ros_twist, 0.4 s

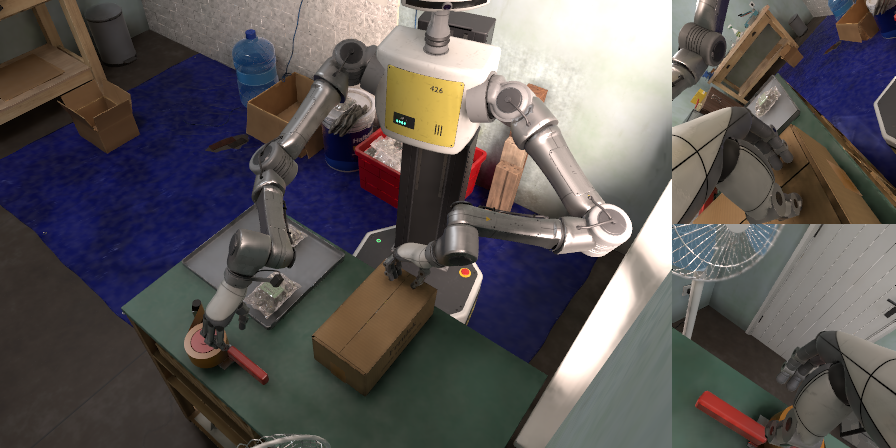R 866 -159 915, 0 0 -100, 98 -20 0, 46, tips 14 20 134, 24 82 135, 7 82 135, -12 82 132. L 512 134 892, 16 -9 -98, 23 97 -5, 37, tips 14 -24 134, 25 -77 136, 7 -77 135, -11 -77 131. Base. Camera 1318 389 2003, -59 -33 -73, -47 88 -3

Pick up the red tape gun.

right_twist: {linear: {x: 0.002, y: -0.002, z: -0.133}, angular: {x: 0.00, y: 0.00, z: 0.00}}
right_gripper: {position: 0.045}
right_thumb: {thumb_x: 0.000, thumb_y: 0.000, thumb_z: 0.000}
right_index: {index_x: 0.000, index_y: 0.000, index_z: 0.000}
right_middle: {middle_x: 0.000, middle_y: 0.000, middle_z: 0.000}
right_ring: {ring_x: 0.000, ring_y: 0.000, ring_z: 0.000}
left_twist: {linear: {x: 0.000, y: 0.000, z: 0.002}, angular: {x: 0.00, y: -0.01, z: 0.01}}
left_gripper: {position: 0.048}
left_thumb: {thumb_x: 0.000, thumb_y: 0.000, thumb_z: 0.000}
left_index: {index_x: 0.000, index_y: 0.000, index_z: 0.000}
left_middle: {middle_x: 0.000, middle_y: 0.000, middle_z: 0.000}
left_ring: {ring_x: 0.000, ring_y: 0.000, ring_z: 0.000}
cmd_vel: {linear: {x: 0.000, y: 0.000}, angular: {z: 0.000}}
